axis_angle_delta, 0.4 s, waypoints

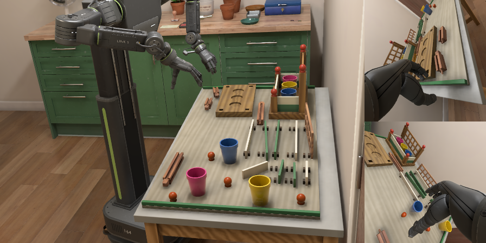R 481 -279 319, 0 0 -100, 77 64 0, 81, tips 13 -10 103, 18 89 104, 3 90 105, -11 90 102, -24 88 86. L 205 415 105, 24 16 -96, -81 58 -11, 43, tips 13 -12 104, 20 -67 105, 5 -67 105, -8 -33 55, -18 -33 50. Base. Camera 1327 -1600 910, -50 75 -43, 85 51 -10

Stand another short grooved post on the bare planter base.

right position: 0.0 0.0 0.0
left position: 1.4 -1.9 -0.7; rotation: 0.22 -0.17 -0.96 28.5; gripper: 4.3; thumb: 0.0 0.0 0.0; index: 0.0 -0.1 0.1; middle: 0.0 0.0 0.0; ring: 0.0 0.0 0.0; little: 0.0 0.0 0.0
base: 0.0 0.0 0.0
